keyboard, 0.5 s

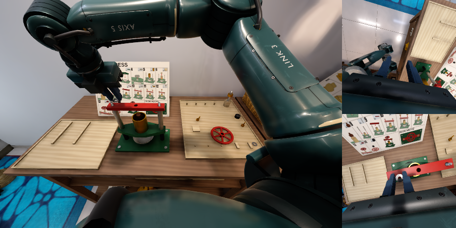R -188 211 322, 2 92 38, 100 -2 -1, 20. L -368 165 78, 0 100 0, 1 0 100, 42. Base. Head -24 42. Camera 465, 0 67 74, 100 0 0

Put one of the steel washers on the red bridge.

R> a20 s8 x3
